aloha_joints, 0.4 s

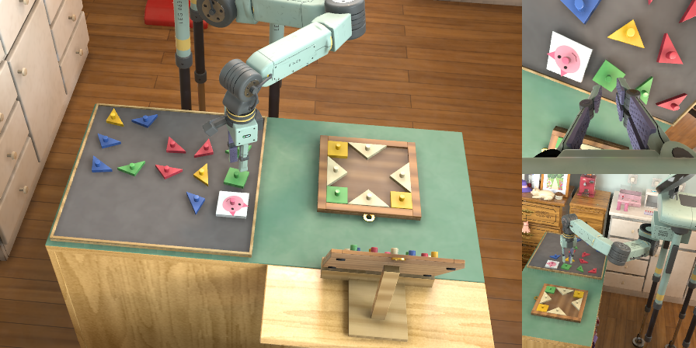R joints -69 104 82 110 74 93 23, 671 95 813, -1 0 -100, -91 -41 1, 24. Torso joints 523. Base. Camera 1782 208 2022, -66 -4 -75, -9 100 3
[-1.197, 1.814, 1.432, 1.916, 1.292, 1.624, 0.406, 0.20, 0.523, 0.000, 0.000, 0.000]

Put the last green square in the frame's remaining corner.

[-1.174, 1.798, 1.458, 1.924, 1.316, 1.597, 0.382, 0.20, 0.523, 0.000, 0.000, 0.000]
